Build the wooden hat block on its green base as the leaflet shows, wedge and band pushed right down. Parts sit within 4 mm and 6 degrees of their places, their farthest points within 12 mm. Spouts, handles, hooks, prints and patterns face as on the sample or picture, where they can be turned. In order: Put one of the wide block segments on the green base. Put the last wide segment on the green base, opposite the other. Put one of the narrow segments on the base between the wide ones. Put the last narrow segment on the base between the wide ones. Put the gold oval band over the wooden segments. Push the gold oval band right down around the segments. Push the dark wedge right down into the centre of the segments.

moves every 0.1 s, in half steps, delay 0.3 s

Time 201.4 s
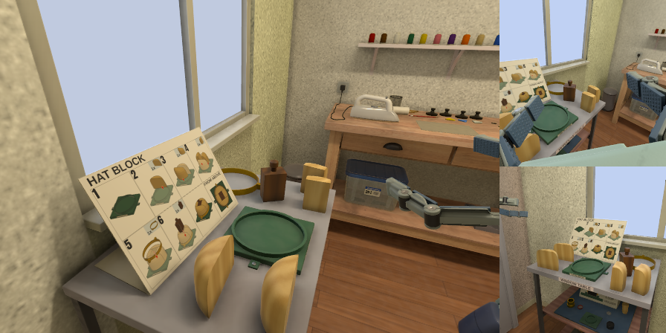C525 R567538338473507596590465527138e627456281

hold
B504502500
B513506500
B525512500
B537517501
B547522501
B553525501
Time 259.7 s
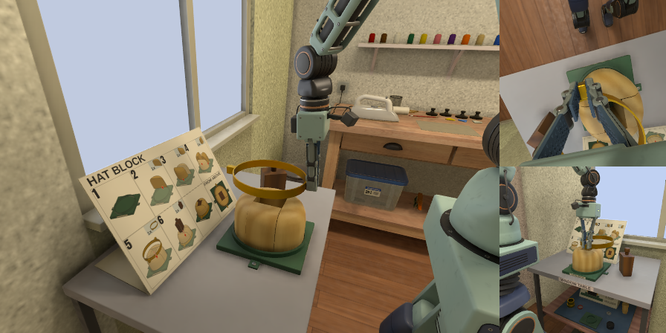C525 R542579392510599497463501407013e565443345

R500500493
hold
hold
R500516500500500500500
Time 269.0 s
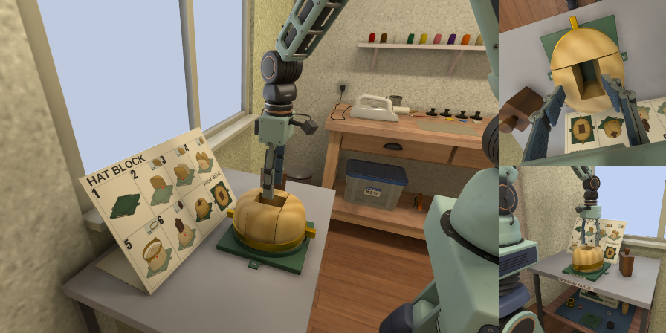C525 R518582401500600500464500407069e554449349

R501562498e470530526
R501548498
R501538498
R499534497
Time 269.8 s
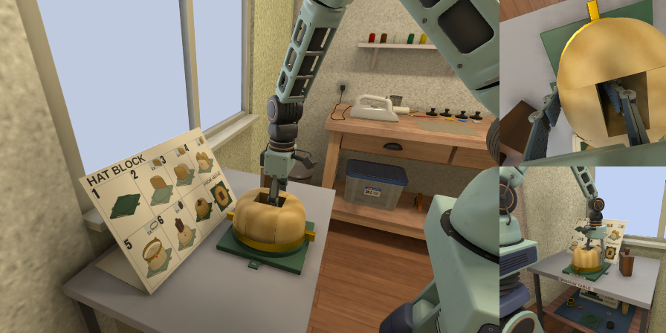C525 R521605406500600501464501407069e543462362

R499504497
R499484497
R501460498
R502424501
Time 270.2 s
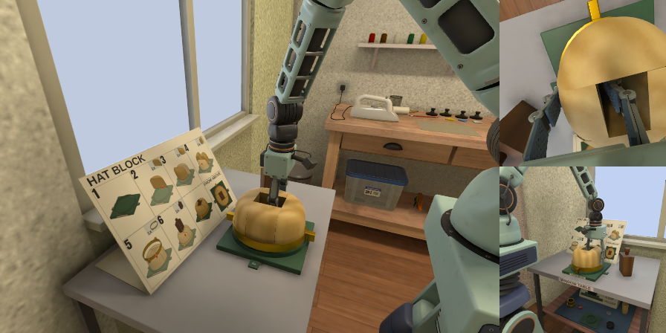C525 R521605406500600501463501407068e542462362

R498402496
R485408474
R472428447
R462462422
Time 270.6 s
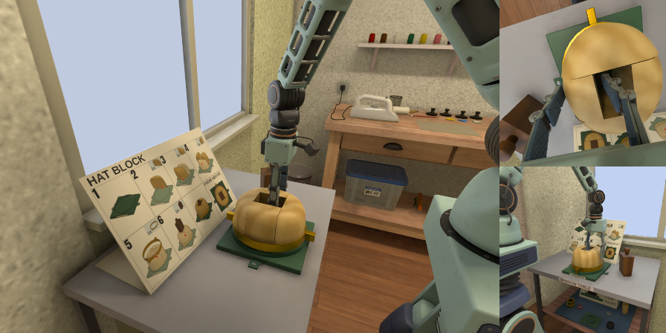C525 R521591405500600500464500407069e550454356

R456498411
R465546431
R478582460
R491594485e439544523
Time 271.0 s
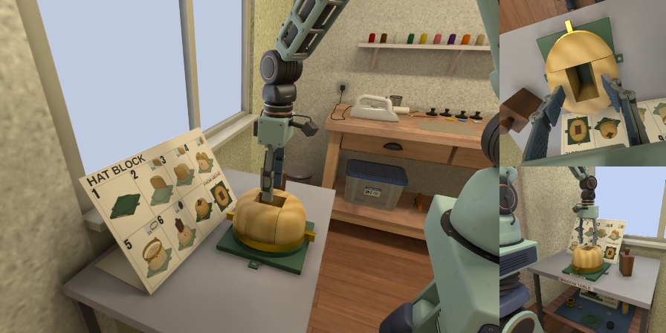C525 R515581393500600500464500407069e554449346

R499584497e449544529
R502564501e465534530
R502544504e478524524
R499522502
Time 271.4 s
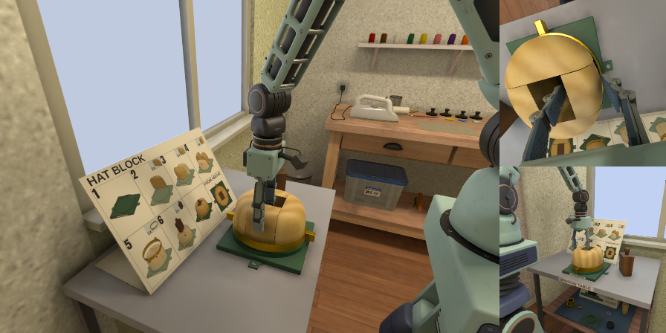C525 R511600385501600500464500407069e542457347

R500508500
hold
hold
R502484501
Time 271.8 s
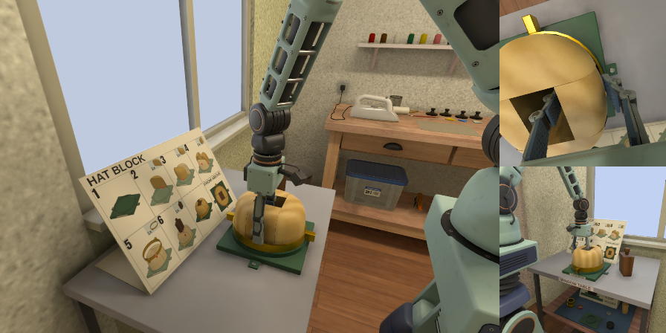C525 R511605385500600499464499407068e539460351

R502458501
R501424498500500500500
R501406498
R500418500
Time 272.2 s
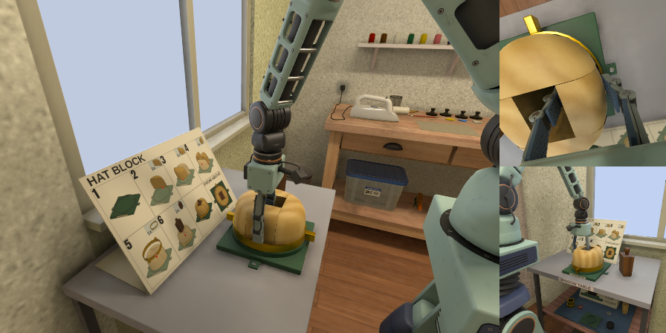C525 R511601385500600499464499407069e542457349

R500440500500500500500
R499468502
hold
R500500500
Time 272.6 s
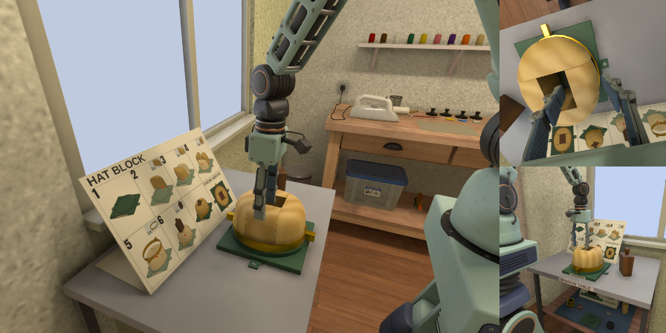C525 R511584385499600499464499407068e552449343

hold
R502498501500500500491
R502486508501504503500
R503472521501508506500
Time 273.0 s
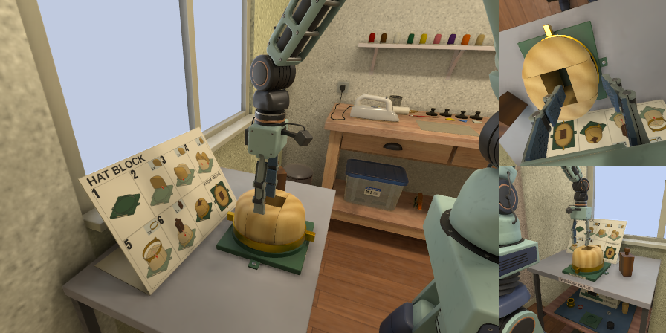C525 R511583385500600499464499407069e553448342

R511466542504518509500
R516470564506526513500
R522478578509530515500
R523484580512532515500
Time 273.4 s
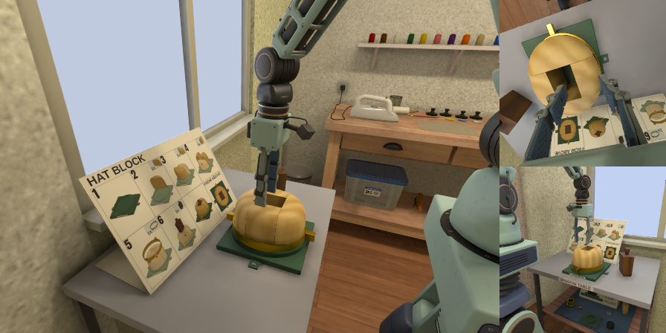C525 R512579388497600500460499409060e556447342

R523488580512532515500
R520490581513532513500
R522494582514532511500
R522496582514530511500
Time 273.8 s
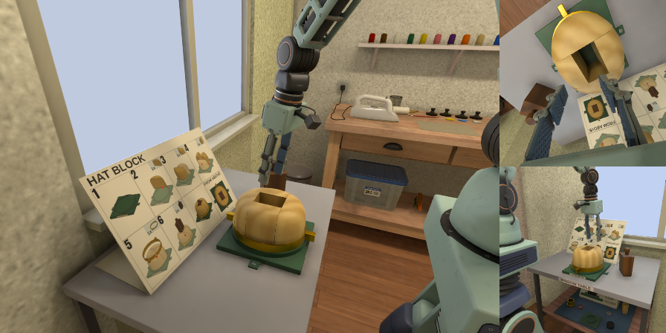C525 R517574407485598510437499422060e562445346

R521500584516530512500e491510518
R519504583517532511500
R516510573515528510500
R512514564512524507500
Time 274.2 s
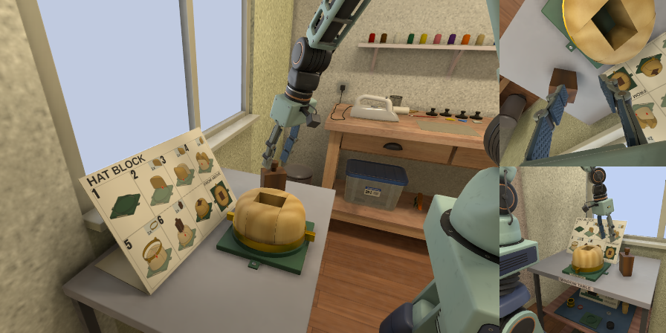C525 R521573423481596522423499437060e563445349

R507520549510516504500
R499524532506510501500
R499516516
hold
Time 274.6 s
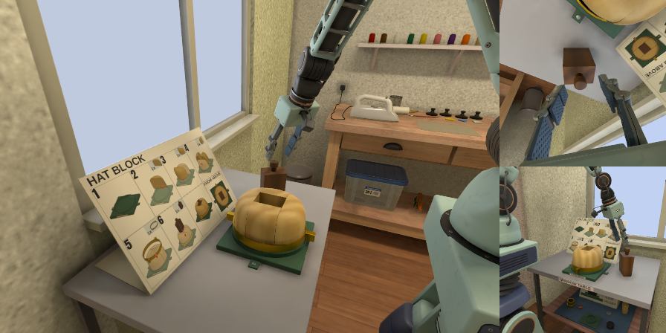C525 R524576439481591536411500454060e558449356

hold
hold
R497512505
R493526512
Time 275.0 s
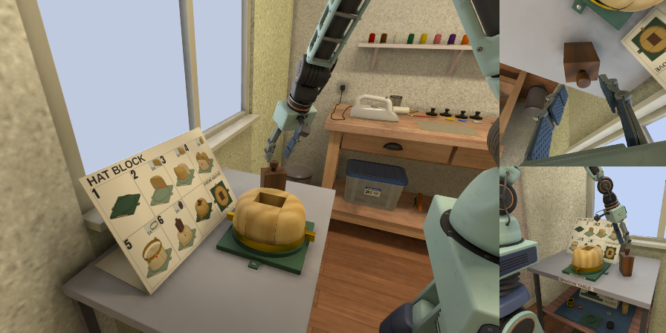C525 R524578442481591538410500456060e557451358

R490540515500498500500
R489542517502498501485
R493536515
R495526511
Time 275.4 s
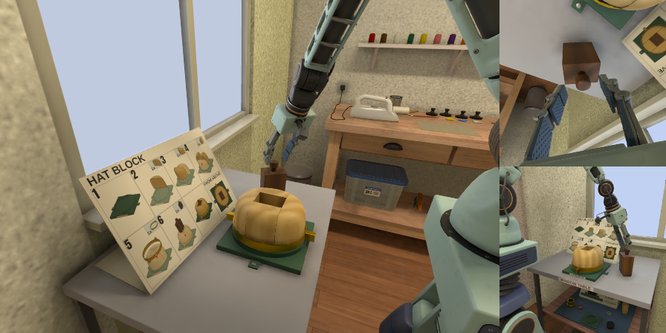C525 R523583444481591537411500455060e555453363

R497512505
hold
hold
R500500500500500500460
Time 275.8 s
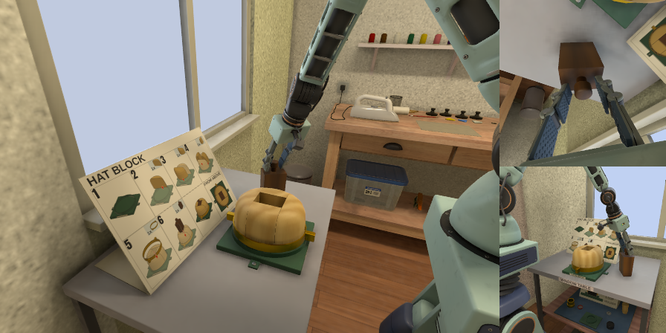C525 R522589446481591538411500455044e555457369

R500500500500500500460
R500500500500500500460
R500500500500500500465
hold
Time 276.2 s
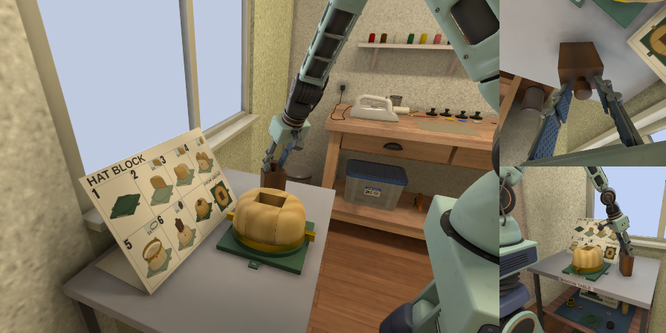C525 R522589446481590538411500455040e555457369

hold
hold
hold
R500482500
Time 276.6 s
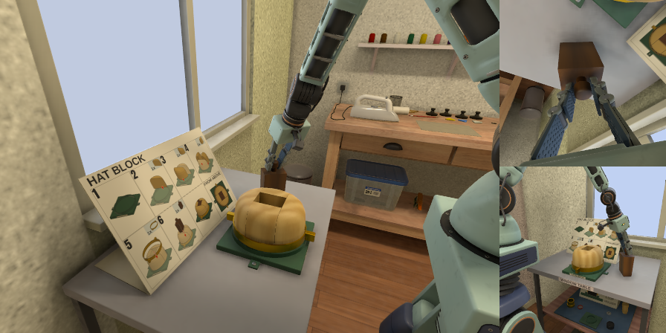C525 R522589446481590538411500455027e555457369

R498460499500502500500
R499430494500510500500
R498408485501518498500
R495400471503522499500
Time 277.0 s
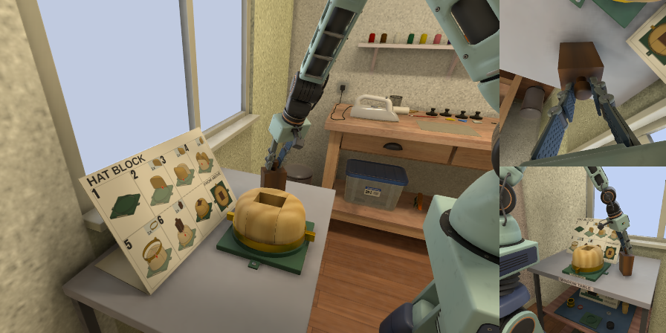C525 R522585446481591538411500455027e555455365

R493404455502524501500
R491416438500526500500
R490428425500528500500e499488388
R488444413500528500500e499496388
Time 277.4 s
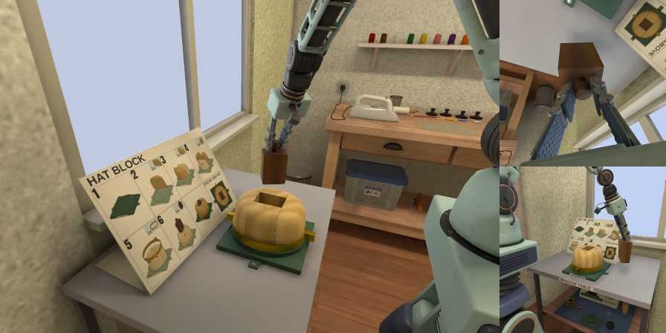C525 R521565440487591540405500469027e552449345

R487456404500526500500
R486466402500526500500
R485474399500526500500
R485482399501526498500
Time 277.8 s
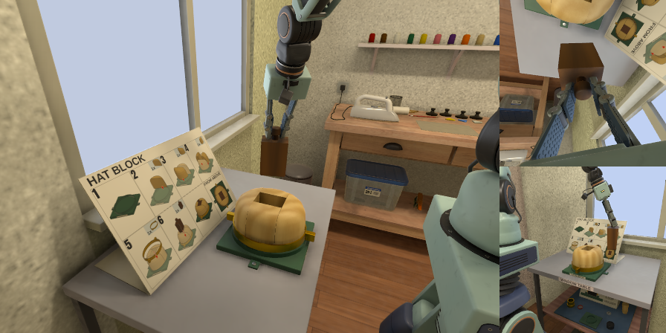C525 R518552422495591542401500489027e553448321

R487494407501522498500
R492510434500516500500
R497522460
R499518483500504500500
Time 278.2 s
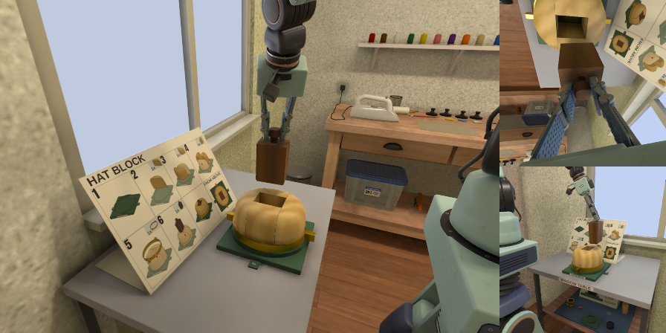C525 R516549403502590543400500505027e554451305

hold
hold
hold
R502514501498500499500
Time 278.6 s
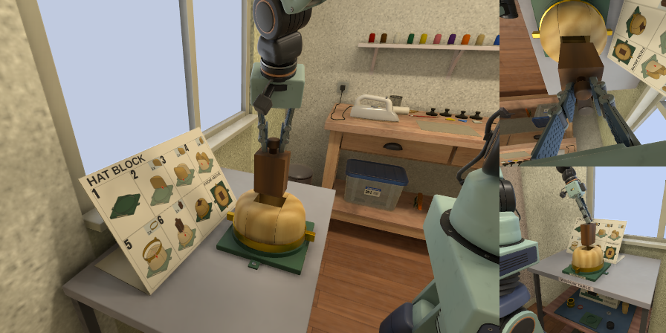C525 R515552395505590543401500511027e553455296

R502528501496500500500
R501530503
R500526500
R501530498
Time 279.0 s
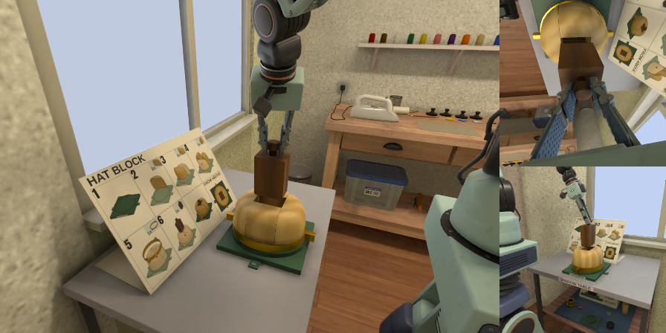C525 R515555396505591541401501511027e552455297

R500536500
R500544500
R500552500
R500556500
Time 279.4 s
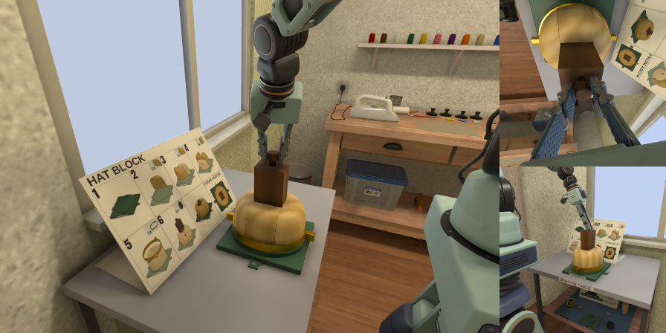C525 R515562396505591541401500511027e549456299

R502556501
R500556500
R500554500
R500548500
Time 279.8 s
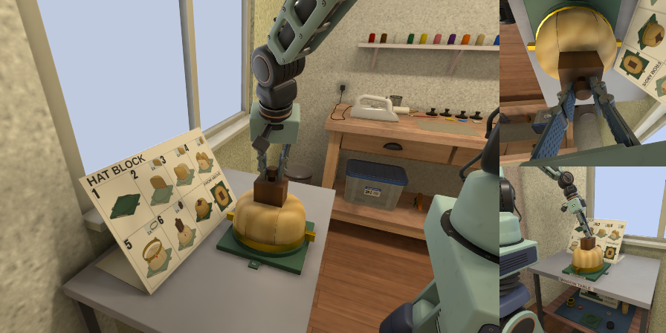C525 R515573396505591541401500511027e543459302

R501540503
R501534503
R500528504
R500522504
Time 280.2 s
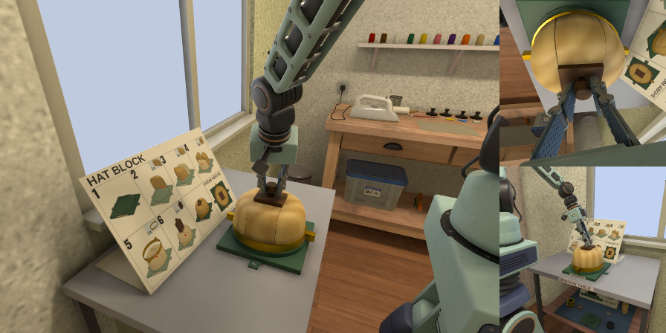C525 R516583396505591541401500511027e538462305

hold
R498520503498498499500
hold
R498518503
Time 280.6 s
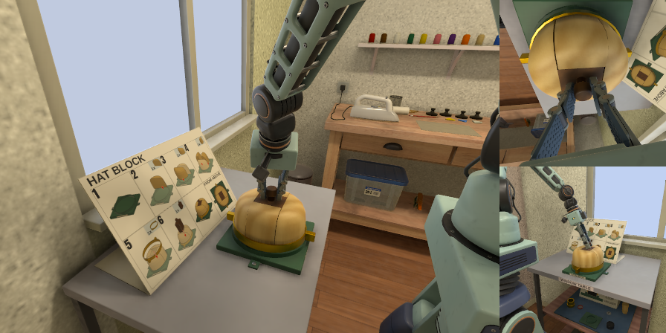C525 R516585396505591541401500511027e536463307

R499508502e497504501
R500502500500500500532
R500500500500500500500
hold
hold
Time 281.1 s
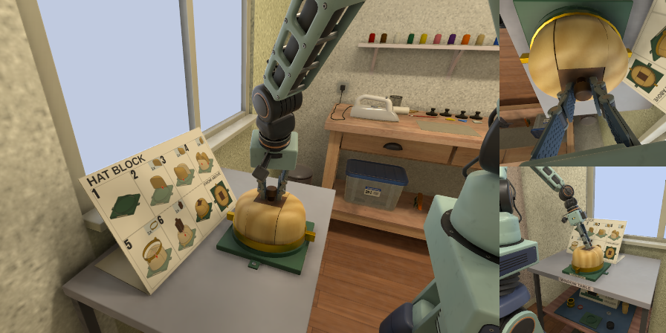C525 R516585396505591541401500511030e536463306

hold
hold
R500498500
R499486494
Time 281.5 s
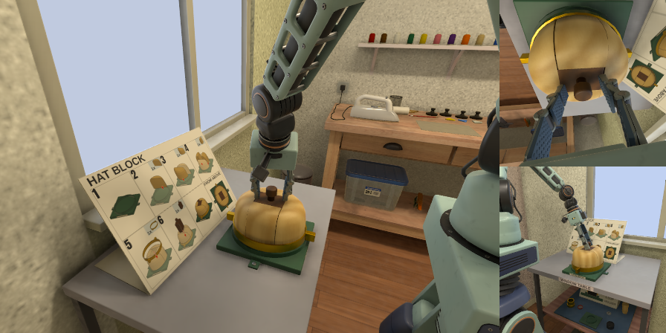C525 R516585396505591541401500511059e536463306

R499470487
R498452477
R496438472
R494430468
R496432469
